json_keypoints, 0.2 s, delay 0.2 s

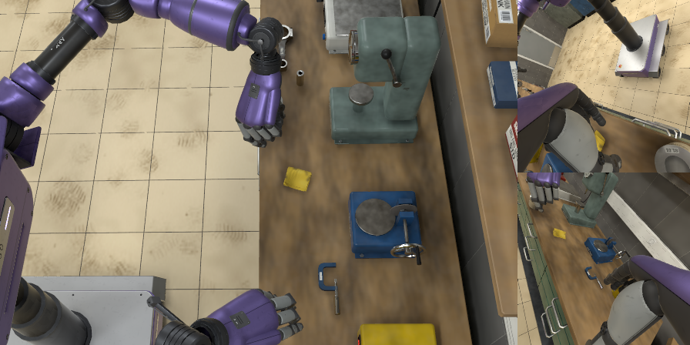R 763 -169 242, 1 0 -100, 82 58 0, 168, tips 26 -19 216, 37 183 218, 7 183 219, -22 184 213, -49 181 180. L 819 489 121, 35 2 -94, 53 82 22, 51, tips 26 -29 218, 26 -135 219, 10 -76 130, -17 -71 116, -37 -69 104. Camera 849 -521 1728, -4 47 -88, 100 1 -4
{"right": {"points": [762.7, -168.4, 362.0, 686.5, -222.6, 241.7, 840.3, -114.5, 242.4], "thumb": [26.2, -18.6, 216.2], "index": [36.9, 182.5, 218.3], "middle": [7.0, 183.3, 219.2], "ring": [-21.9, 184.0, 212.8], "little": [-49.1, 180.9, 180.0]}, "left": {"points": [776.8, 485.8, 233.0, 837.9, 517.6, 128.5, 800.2, 459.5, 113.0], "thumb": [26.1, -28.7, 217.6], "index": [26.4, -135.2, 219.3], "middle": [10.4, -76.4, 129.7], "ring": [-17.1, -70.7, 115.8], "little": [-37.1, -68.7, 104.0]}}

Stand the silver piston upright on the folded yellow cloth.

{"right": {"points": [762.7, -168.4, 361.9, 686.4, -222.7, 241.6, 840.2, -114.6, 242.2], "thumb": [26.1, -18.5, 216.2], "index": [36.9, 182.3, 218.3], "middle": [6.9, 183.1, 219.3], "ring": [-22.0, 183.8, 212.8], "little": [-49.1, 180.7, 180.0]}, "left": {"points": [789.3, 525.4, 234.9, 832.3, 565.6, 124.5, 811.5, 498.6, 114.7], "thumb": [26.2, -28.9, 217.5], "index": [26.1, -135.5, 219.3], "middle": [10.4, -76.3, 129.7], "ring": [-17.1, -70.7, 115.4], "little": [-36.7, -68.6, 104.0]}}
